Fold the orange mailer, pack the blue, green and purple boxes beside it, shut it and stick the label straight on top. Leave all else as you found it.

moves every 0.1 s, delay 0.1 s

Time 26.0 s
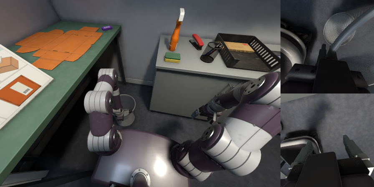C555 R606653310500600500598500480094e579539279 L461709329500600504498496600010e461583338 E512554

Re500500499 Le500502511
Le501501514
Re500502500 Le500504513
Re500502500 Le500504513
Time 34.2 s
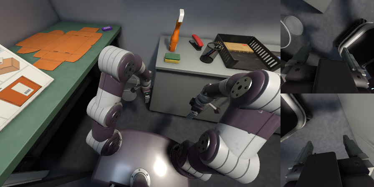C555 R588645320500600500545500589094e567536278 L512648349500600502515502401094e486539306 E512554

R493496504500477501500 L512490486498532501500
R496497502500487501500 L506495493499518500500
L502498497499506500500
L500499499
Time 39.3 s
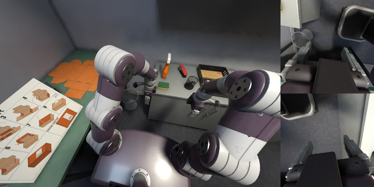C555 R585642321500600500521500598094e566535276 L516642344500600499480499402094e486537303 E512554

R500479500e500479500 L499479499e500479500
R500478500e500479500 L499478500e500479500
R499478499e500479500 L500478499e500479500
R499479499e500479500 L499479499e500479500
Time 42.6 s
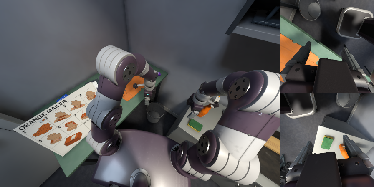C555 R585644320500600500520500598094e566536276 L516644343500600499480499402094e486538302 E512554

B522495539
B531494552
B537494563
B541493572
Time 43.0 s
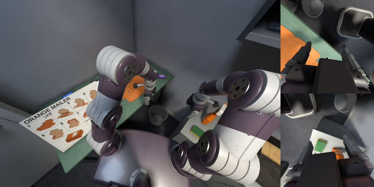C555 R585644321500600500520500598094e566536281 L516644344500600500480499402094e486538306 E512554

B543493576
B543493576
B543493575
B540493570
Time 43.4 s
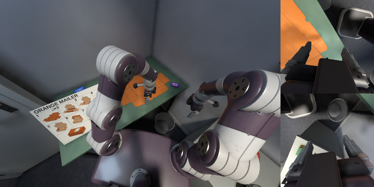C555 R585644321500600500520500598094e566536277 L516644344500600499480499402094e486538304 E512554

B534493560
B528494550
B520496535
B512498520
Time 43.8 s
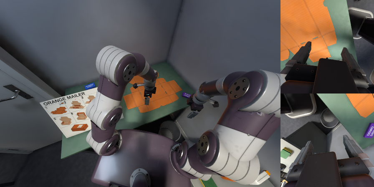C555 R585644320500600500520500598094e565536277 L516644343500600499480499402094e485538303 E512554

hold
hold
hold
hold
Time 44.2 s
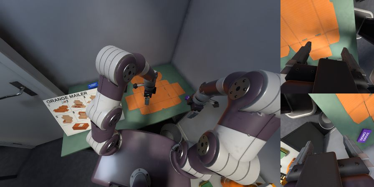C555 R585644321500600500520500598094e566536277 L516644343500600499480499402094e486538303 E512554

hold
hold
hold
hold
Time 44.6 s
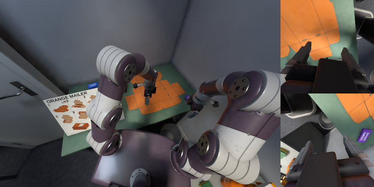C555 R585644321500600500520500598094e566536277 L516644344500600499480499402094e486538303 E512554

R507502511500503500477 L493500504500494500500
R516505524500506500500 L487502511500488500500
R523508534500507500500 L482503516500486500500
R527510539500507499500 L480503518500486500500
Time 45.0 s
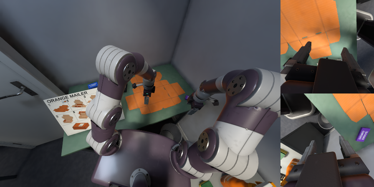C555 R590645327499600500525500597071e570540285 L513644347500600499490499400094e485539306 E512554

R529510541501507499500 L478503518501486500500
R528509541501508499500 L478503518501486500500
R528509540501508499500 L478502517501486500500
R528511541501507499500 L478502518500486500500
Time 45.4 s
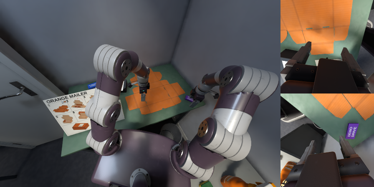C555 R600649342500600500534501594071e576547294 L505646353500600499508499400094e482540309 E512554

R528514540502507499500 L478503518500486500500
R527517538502508499500 L479503518501485501500
R521517529501508499500 L483502514501486501500
R514515520501507499500 L487501510501487500500
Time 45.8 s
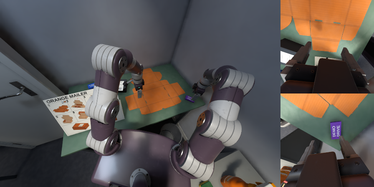C555 R611655358500600500544500590071e584561306 L497647361500600500529500404094e478542313 E512554

R507509510 L492500505500491500500
hold
hold
hold
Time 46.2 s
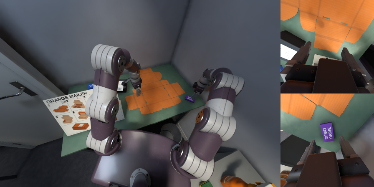C555 R615660364500600500549500587071e587567310 L493648364500600499541499409094e477543315 E512554

R499510501
R499521502
R499528502
R499526501500500500500
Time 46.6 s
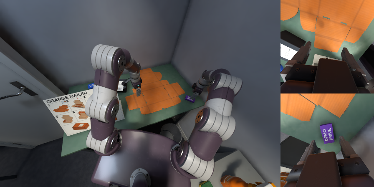C555 R615665365500600501549499587071e588572313 L493648364500600500541500409094e477543315 E512554

R499523499
R499520499500500500500
R499514499
R499508499500500500467
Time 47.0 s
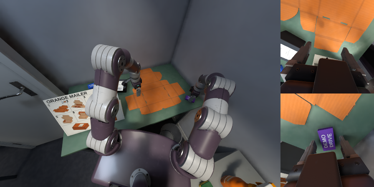C555 R615675365500600500549500587071e589578315 L493648364500600500541500409094e477543315 E512554

R499504499
hold
hold
R499484499
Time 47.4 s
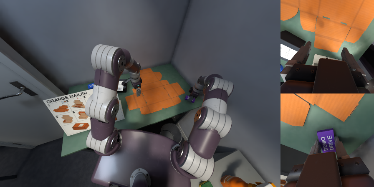C555 R615677365500600500549500587044e589578315 L493648364500600500541500409094e477543315 E512554

R495469498500500500492
R479466491500499500500
R462474483500497500500
R451485478500494500504
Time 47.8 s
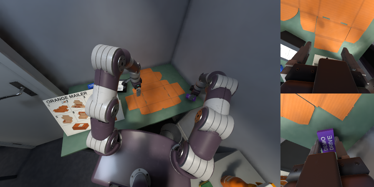C555 R612668364500600501549500587043e585570312 L493648364500600500541500409094e477543315 E512554

R447493477499491500500
R445498477499489501500
R445499477499488501500
R445498477499488501500
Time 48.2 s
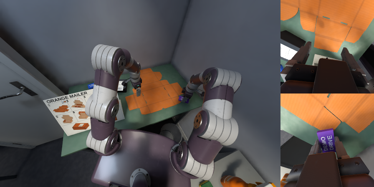C555 R591664355501600501538499592043e574559307 L493648364500600500541500409094e477543315 E512554

R445498476500488501500
R446498476500489501500
R446499476500489501500
R446499475499488501500
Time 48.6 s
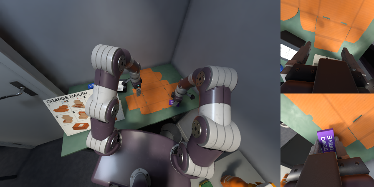C555 R569664346501600501523499597043e562552302 L493648364500600500541500409094e477543315 E512554

R447500474499488501500
R448500472499488501500
R448500471500489501500
R449501470500489501500
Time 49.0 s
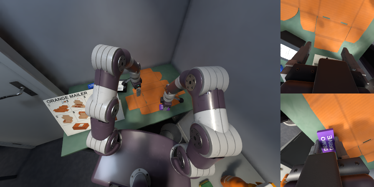C555 R544664334501600500504499600043e547548296 L493648364500600500541500409094e477543316 E512554

R449501470500488501500
R449501470499488501500
R449501470499488501500
R449503471499489501500
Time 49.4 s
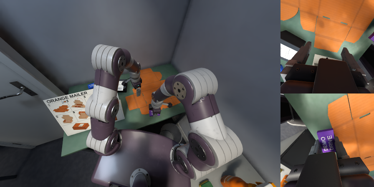C555 R526665324501600501490499599043e538547291 L493648364500600500541500409094e477543316 E512554

R451505473499489501500
R459508479499488501500
R471510487500489502500
R484507494500493502500
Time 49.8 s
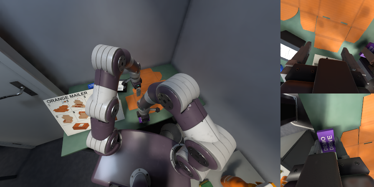C555 R505668313501600500472500596043e525550287 L494648364500600500541500409094e478543316 E512554

hold
R499499499
hold
R500500499
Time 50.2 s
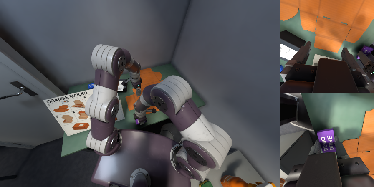C555 R502669312500600500468500595043e524550287 L493648364500600500541500409094e477543316 E512554

R501507499
R501513499
R501515499
R500513499
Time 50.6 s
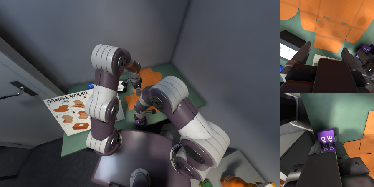C555 R503674312500600500468500595043e522553289 L493648364500600500541500409094e478543316 E512554

R500509499
R500506499500500500513
hold
R501497499
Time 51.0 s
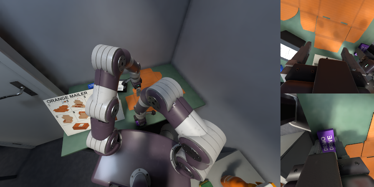C555 R502677312500600500468500595056e520556291 L493648364500600500541500409094e478543316 E512554

R501482500
R504470503
R515471516
R527482530500500500537
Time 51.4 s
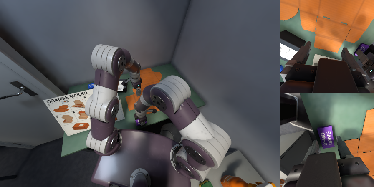C555 R505668315500600500468500595056e526549288 L493648364500600500541500409094e478543316 E512554

R534493540499500501500
R536499542499500503500
R536501542499500504500
R537502543499500504500 L501500497501500500460
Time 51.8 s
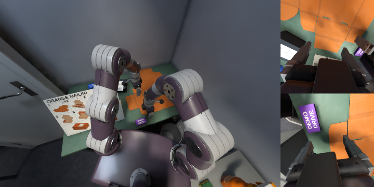C555 R519666331496600498468500595093e536551297 L493648364500600500541500409094e477543316 E512554

R537502543499500503500 L502507488501501500460
R537502543500500503500 L503514478500502500460
R537502543500500504500 L504520469500503500476
R537503543500500504500 L504524463500503500500
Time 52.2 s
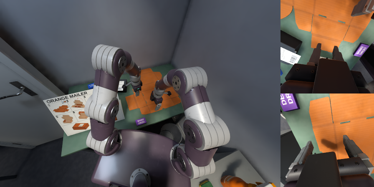C555 R534668349490599496467500594093e547557307 L494654356500600500538500408030e479542314 E512554

R537503543499501504500 L505525462500502500500
R535502542499501503500 L505525461500502500500
R530501535500500503500 L505525461500503500500
R522501525500500503500 L504525463
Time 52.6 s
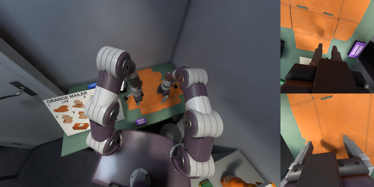C555 R547668365485599494468501595093e554564315 L496663342500600501536501407030e482543313 E512554

R511500513500500502500 L503520469499502499500
R504500504 L502514477499503499500
R500499500501500500500 L501507487
hold
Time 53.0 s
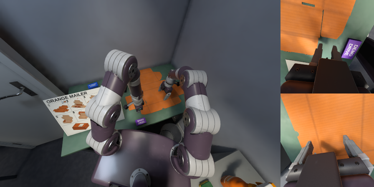C555 R551669369482598494467500595093e558569319 L497671331500600500532500405030e487546313 E512554

hold
hold
R499511502 L500513500
R498522504 L501525500
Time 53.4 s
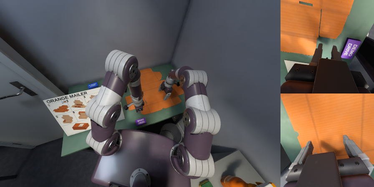C555 R551670370482598494467500595093e558571319 L498673331500600500532500405030e488548315 E512554

R499523503 L501525501
R500515501 L501515500
R500509499 L500506498501499500500
R499506499
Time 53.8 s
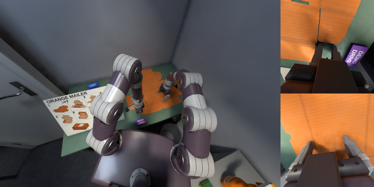C555 R551677371482598494467500595093e558576321 L498680331500600500532500405029e491553319 E512554

R499506499
hold
hold
R499508498 L504502499500497500500
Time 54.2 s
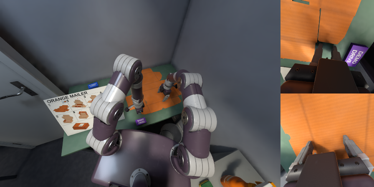C555 R551678372482598495467499595093e558576322 L498680332500600500533500405029e491554320 E512554

R499510498 L507500500500495500500
L509500502499496499500
L506499502498498499500
R499510498 L503497502494499497500
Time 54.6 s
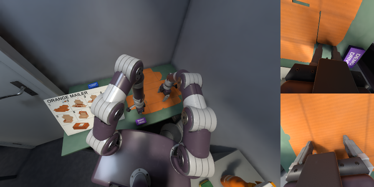C555 R551678372483598495467499595093e559576323 L500680332500600498537498407029e492554320 E512554

L502496502490500495500
L502495503490505495500
L501495503492510496500
L501493502494508497500
